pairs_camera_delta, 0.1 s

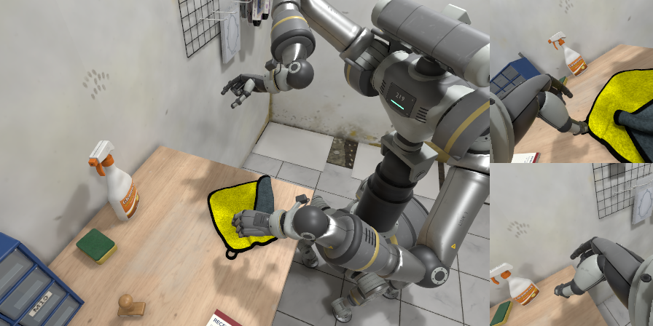R -44 -182 825, -76 63 13, -43 -64 64, 39, tips 13 3 105, 13 74 106, 5 36 63, -8 33 56, -18 32 50. L 0 170 777, -31 50 81, 92 37 12, 37, tips 13 -3 104, 13 -69 105, 5 -36 63, -8 -33 56, -18 -33 50. Camera 1653, -1 -71 -71

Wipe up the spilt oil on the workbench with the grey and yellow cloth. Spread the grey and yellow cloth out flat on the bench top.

R: position x=-35 y=+49 z=+5 rotation rx=+3.4 ry=-1.7 rz=-6.8 grip=-13 thumb thumb_x=+0 thumb_y=+11 thumb_z=+0 index index_x=+0 index_y=-9 index_z=+0 middle middle_x=+0 middle_y=+0 middle_z=+0 ring ring_x=+0 ring_y=+0 ring_z=+0 little little_x=+0 little_y=+0 little_z=+1 | L: position x=-3 y=+1 z=+5 rotation rx=+3.7 ry=-7.1 rz=-9.5 grip=-11 thumb thumb_x=+0 thumb_y=-9 thumb_z=+0 index index_x=+0 index_y=+3 index_z=+0 middle middle_x=+0 middle_y=+0 middle_z=+0 ring ring_x=+0 ring_y=+0 ring_z=+0 little little_x=+1 little_y=+0 little_z=+1
